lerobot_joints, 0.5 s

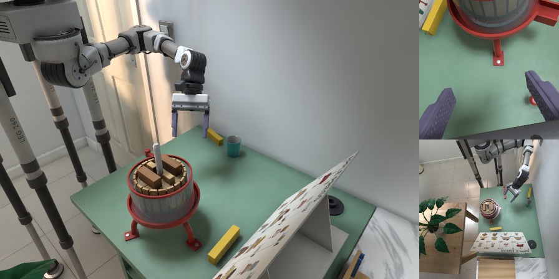R joints -97 91 91 127 66 63 45, 605 92 187, 20 -53 -82, -94 -35 0, 84. Torso joints 649. Base. Camera 1012 -516 646, -40 73 -55, 88 47 -2
{"j1.pos": -96.8, "j2.pos": 91.3, "j3.pos": 90.5, "j4.pos": 127.2, "j5.pos": 65.6, "j6.pos": 62.7, "j7.pos": 44.9, "grip.pos": 76, "t1.pos": 649.5, "forward.pos": 0.0, "left.pos": 0.0, "turn_left.pos": 0.0}

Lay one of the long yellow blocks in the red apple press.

{"j1.pos": -104.7, "j2.pos": 98.5, "j3.pos": 98.9, "j4.pos": 124.1, "j5.pos": 76.6, "j6.pos": 60.3, "j7.pos": 33.0, "grip.pos": 80, "t1.pos": 645.5, "forward.pos": -0.1, "left.pos": 0.0, "turn_left.pos": 0.0}
